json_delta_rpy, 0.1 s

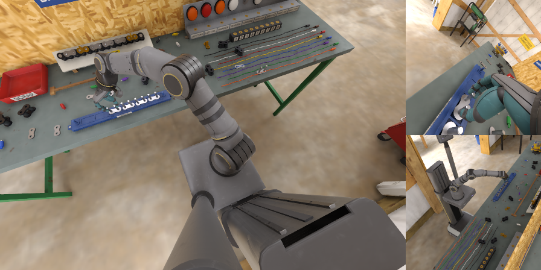R 464 397 50, -1 1 -100, 2 100 1, 33, tips 12 16 105, 20 61 106, 5 62 105. Base. Camera -8 139 578, 34 -14 -93, -37 -93 0

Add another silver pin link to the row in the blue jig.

{"arm": {"grip": 0.23, "thumb": {"thumb_x": -1.4, "thumb_y": -1.9, "thumb_z": 0.0}}}
